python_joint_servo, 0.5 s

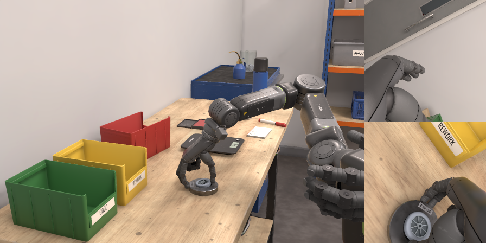R joints 65 127 -55 126 -86 60 -146, 285 -512 27, -14 7 -99, 90 -41 -16, 62, tips 15 8 124, 24 85 125, 6 85 125, -9 40 66, -21 39 59. L joints 85 32 -12 144 54 -97 146, 386 102 353, 40 -91 13, -91 -38 17, 96, tips 15 12 123, 21 -106 124, 4 -106 125, -13 -107 122, -28 -104 102. Torso joints 182. Camera 756 451 545, -38 -88 -29, -92 40 -1
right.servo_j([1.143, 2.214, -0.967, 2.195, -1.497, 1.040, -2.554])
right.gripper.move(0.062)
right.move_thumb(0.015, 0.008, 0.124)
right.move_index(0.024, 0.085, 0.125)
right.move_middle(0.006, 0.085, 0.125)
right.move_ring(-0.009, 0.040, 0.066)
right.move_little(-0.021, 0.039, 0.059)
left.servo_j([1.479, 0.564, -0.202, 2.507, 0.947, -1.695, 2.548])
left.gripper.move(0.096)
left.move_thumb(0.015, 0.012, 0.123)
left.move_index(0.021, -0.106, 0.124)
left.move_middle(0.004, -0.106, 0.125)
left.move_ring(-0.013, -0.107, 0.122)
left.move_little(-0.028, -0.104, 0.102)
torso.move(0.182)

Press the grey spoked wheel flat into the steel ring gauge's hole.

right.servo_j([1.160, 2.234, -1.014, 2.230, -1.548, 0.979, -2.528])
right.gripper.move(0.047)
right.move_thumb(0.015, 0.015, 0.124)
right.move_index(0.024, 0.079, 0.125)
right.move_middle(0.006, 0.079, 0.126)
right.move_little(-0.021, 0.039, 0.060)
left.servo_j([1.480, 0.563, -0.204, 2.507, 0.946, -1.695, 2.548])
